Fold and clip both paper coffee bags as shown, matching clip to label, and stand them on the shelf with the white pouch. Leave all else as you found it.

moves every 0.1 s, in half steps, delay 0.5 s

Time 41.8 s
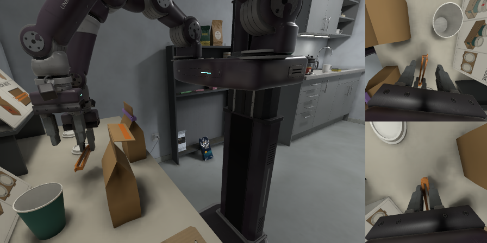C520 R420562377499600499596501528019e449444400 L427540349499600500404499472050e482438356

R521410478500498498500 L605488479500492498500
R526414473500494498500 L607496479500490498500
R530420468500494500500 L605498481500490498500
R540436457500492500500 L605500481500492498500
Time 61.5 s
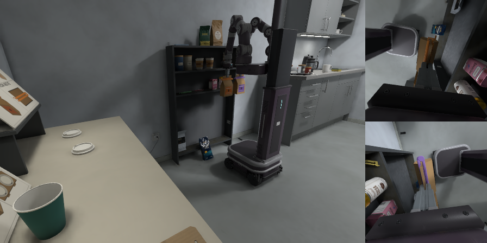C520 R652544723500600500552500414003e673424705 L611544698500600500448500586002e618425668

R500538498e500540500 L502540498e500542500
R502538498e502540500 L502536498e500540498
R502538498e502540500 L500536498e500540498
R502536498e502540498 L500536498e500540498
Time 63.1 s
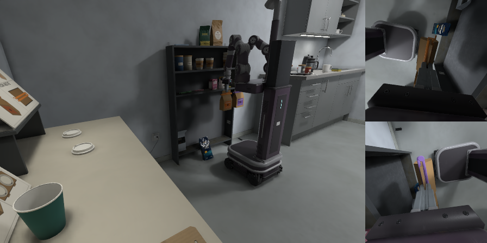C520 R652582722500600500552500414003e673460704 L611582698500600500448500586002e618462668

R500536498e500538500 L502536498e500538498
R500538498e500540500 L500536498e500540500
R500534498e502538498 L500534498e500538498
R500534498e502538498 L500536500e500540498
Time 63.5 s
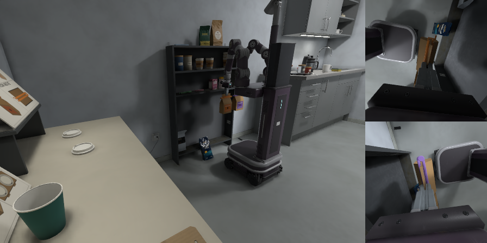C520 R652591723500600500552500414003e673469705 L611591698500600500448500586002e618471668

R502536498e502538500 L500536500e500540500
R502536500e500540500 L502536498e500538500
R500538500e500540500 L502538498e500538500
R500538498e500540500 L500538498e500540500
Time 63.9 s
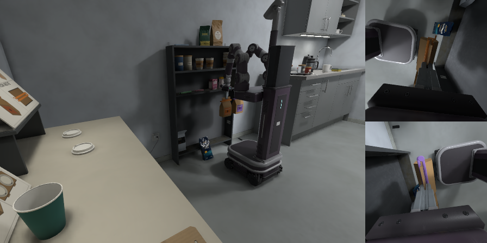C520 R652599722500600500552500414003e673478704 L611599698500600500448500586002e618479668

R500536498e500538500 L500536498e500538498
R500534498e502536498 L500534500e500538498
R502536498e502538498 L500536500e500538500
R502536498e502540500 L502536498e500538500
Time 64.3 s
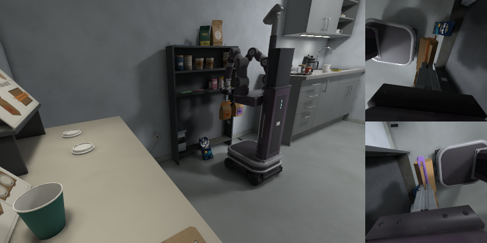C520 R652607723500600500552500414003e673487705 L611607698500600500448500586002e618488668

R500534500e500538500 L502534498e500538498
R500532500e502536498 L500532498e500536496
R500526498e507532495 L500526498e501532492
R500518498e507524495 L500518500e501526492
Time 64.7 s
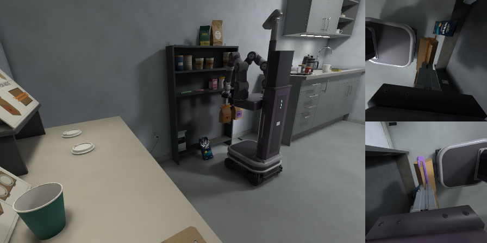C520 R652617722500600500552500414003e673496704 L611617698500600500448500586002e617497668

R502512498e502516498 L500512500e500516496
R500508500e500510502 L500506500e500512500
R500502500 L502502498e500506500
Le500502500
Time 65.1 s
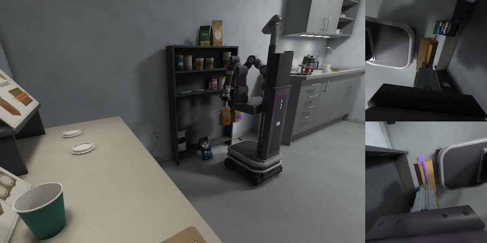C520 R652625723500600500552500414003e674504704 L611625698500600500448500586002e618505668

hold
hold
R495522507 L495520509
R486548516 L489546521
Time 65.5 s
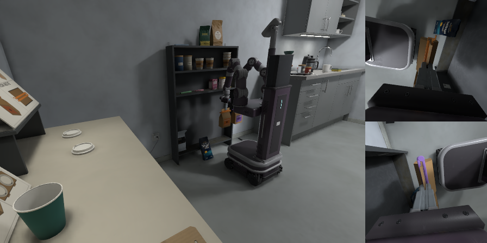C520 R652627723500600500552500414003e674506704 L611627698500600500448500586002e618507667

R481568526 L484568528
R478578531 L482580534
R476584533 L481584536
R476586533502502500500 L483586536502502500500
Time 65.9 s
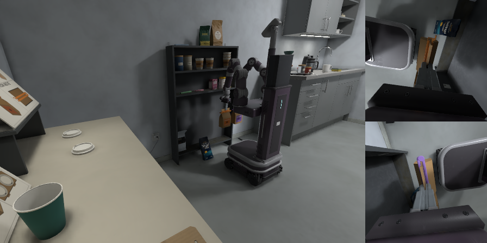C520 R651629723500600500552500414003e673508705 L611629699500600500448500586002e617509669

R478584531 L481584536
R476584531 L481584538
R476584533 L481584538
R476582533 L481582538
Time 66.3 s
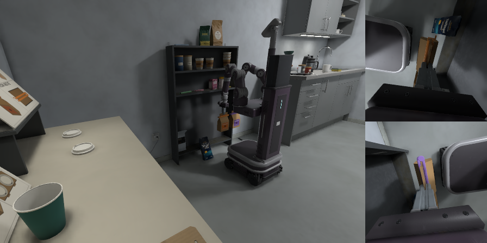C520 R646647730500600499552499414003e663522715 L607646707500600499448501586002e613523683

R475580535502502502500 L479580538
R473576539 L479578542502502500500
R468566546 L476568549
R467558552 L471558555
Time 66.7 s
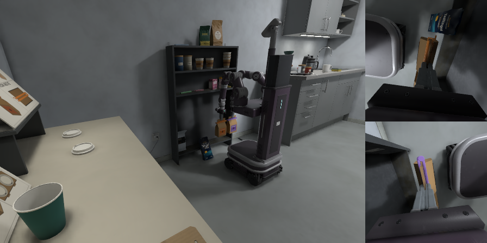C520 R640669738501600499551499414003e655541724 L602668716500600499449501586002e609542693

R464542558 L464542560
R462528564 L462530566
R459514569 L461516570
R459506569 L461508570
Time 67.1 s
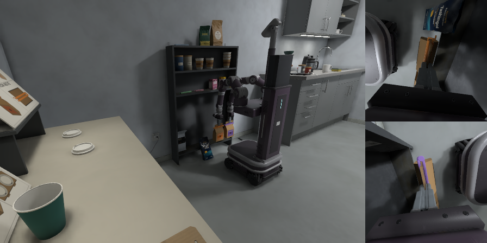C520 R634686747501600499550499414003e652561729 L597685726501600499450501587002e605561699

R464502560 L464502560
R472500545 L472500547
R485498524 L487498527
R495496507 L497496508
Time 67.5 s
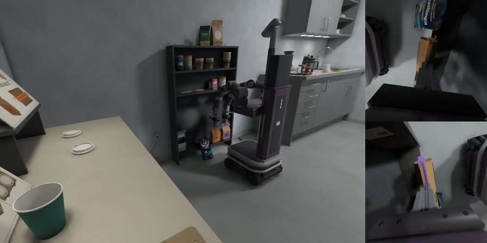C520 R627692760501600499550499414003e653575733 L590692738501600499450501587002e602577701

hold
hold
R500504500500500500507 L500506500500500500507
R500514502 L498514502
